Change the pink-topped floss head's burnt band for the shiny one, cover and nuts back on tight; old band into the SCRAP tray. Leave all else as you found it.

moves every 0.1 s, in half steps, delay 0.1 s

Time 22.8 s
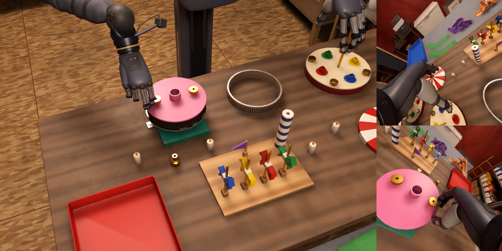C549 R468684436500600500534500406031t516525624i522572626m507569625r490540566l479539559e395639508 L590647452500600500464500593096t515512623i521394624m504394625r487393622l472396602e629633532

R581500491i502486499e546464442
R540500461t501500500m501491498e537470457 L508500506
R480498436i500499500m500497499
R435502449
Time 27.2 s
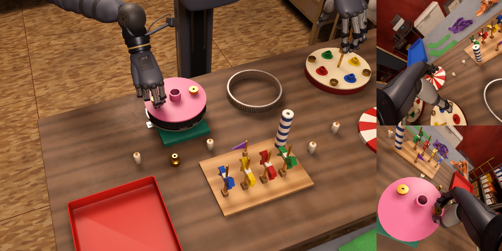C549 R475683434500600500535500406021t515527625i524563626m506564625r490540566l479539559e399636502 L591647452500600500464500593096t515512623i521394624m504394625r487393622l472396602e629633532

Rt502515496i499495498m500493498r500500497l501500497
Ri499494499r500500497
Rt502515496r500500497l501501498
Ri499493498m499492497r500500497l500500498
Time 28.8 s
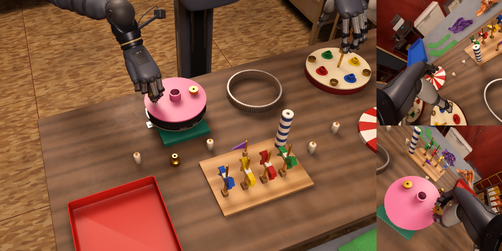C549 R471679436500600500551500414018t515530624i524564625m506563625r490543556l478542551e396639507 L591647452500600500464500593096t515512623i521394624m504394625r487393622l472396602e629633532

R429538536500518500500
R442560531500514500500i498491497
R457576522500510500500e483532552
R467582516500508500500e489528539
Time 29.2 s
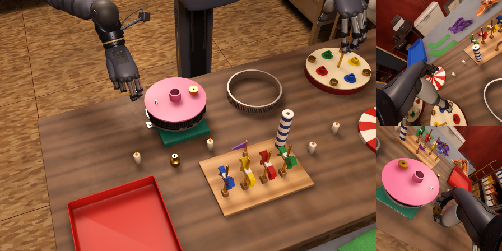C549 R456687443500600500540500408018t515530624i524564625m506563625r490543556l478542551e389647521 L591647452500600500464500593096t515512623i521394624m504394625r487393622l472396602e629633532

R473578512500506500500
R482560511502504501500
R490536507t501515496i499493498m500492497
R497516503500502500500t500505499i500498499m500497499
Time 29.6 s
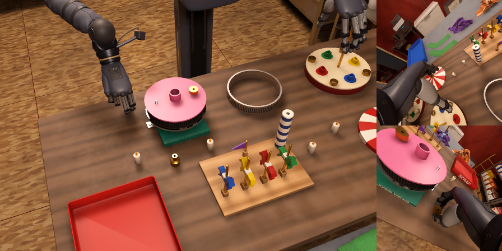C549 R450702446500600500536500407018t515530624i524564625m506563625r490543556l478542551e387651528 L591647452500600500464500593096t515512623i521394624m504394625r487393622l472396602e629633532

Rt500499500i500501500m500501500
Rt500498500i500502500m500502500
Rt500497500i500503500m500503500
Rt500497500i500504500m500504500
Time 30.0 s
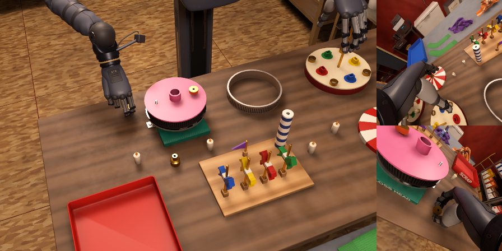C549 R450704446500600500535500406022t515528625i524565625m507565625r490543556l478542551e387651528 L591647452500600500464500593096t515512623i521394624m504394625r487393622l472396602e629633532

Rt500493499i500507500m500508500r500498504l500498504
Rr500499504l500499503
Rt500496500r500498507l501498506
Rl501500503
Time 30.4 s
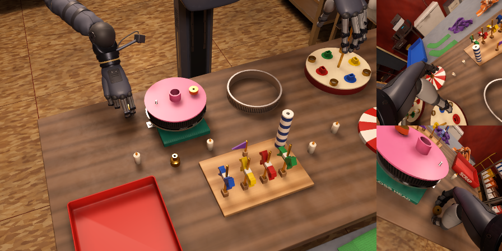C549 R450704446500600500535500406035t515522624i524572625m507572625r490541559l478540553e387651528 L591647452500600500464500593096t515512623i521394624m504394625r487393622l472396602e629633532

Rr500499505l500500503
Rr500500502l500500502
Rr500500502
hold
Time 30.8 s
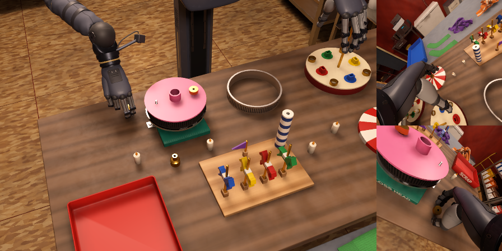C549 R450704446500600500535500406038t515520625i524573625m507573625r490540565l478540558e387651528 L591647452500600500464500593096t515512623i521394624m504394625r487393622l472396602e629633532

Rl501500501
R500498500t500502500i500501500l501499501
R500490500t500501500i500499500m500499500
R502480501
R506460501500502500500
R515440500500506500500
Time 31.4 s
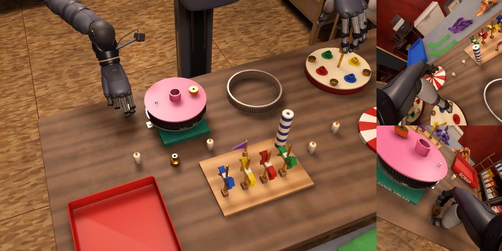C549 R450702446500600500535500406036t515521625i524572625m507573625r490540566l479539559e387651528 L591647452500600500464500593096t515512623i521394624m504394625r487393622l472396602e629633532

R529426498500514500500
R540422498500520500500
R551430499499524502500
R558442498499528502500
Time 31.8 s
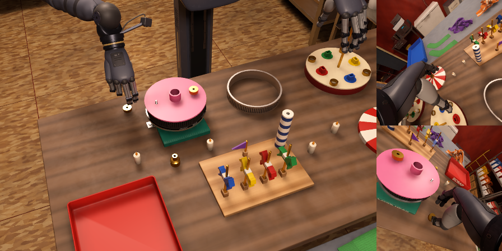C549 R455688446500600500526500403036t515521625i524572625m507572625r490540566l479539559e388648523 L591647452500600500464500593096t515512623i521394624m504394625r487393622l472396602e629633532

R567458497500530500500
R571472497500534500500e547440420
R574480496500534500500e559436417
R574482496500536500500
